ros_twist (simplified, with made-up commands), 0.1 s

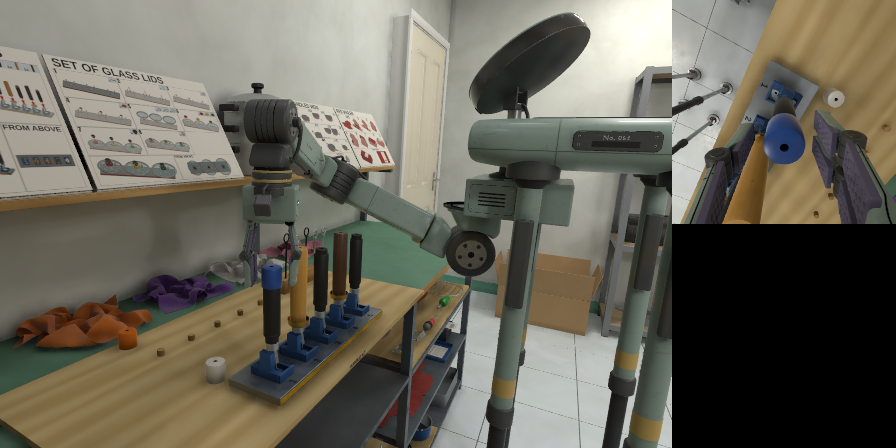R 452 468 211, 0 0 -100, 89 46 0, 56. Base. Camera 51 986 427, 47 -86 -19, -87 -48 3

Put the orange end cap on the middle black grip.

twist: {linear: {x: 0.000, y: 0.000, z: 0.149}, angular: {x: 0.00, y: 0.00, z: 0.00}}
gripper: {position: 0.056}
cmd_vel: {linear: {x: 0.000, y: 0.000}, angular: {z: 0.00}}
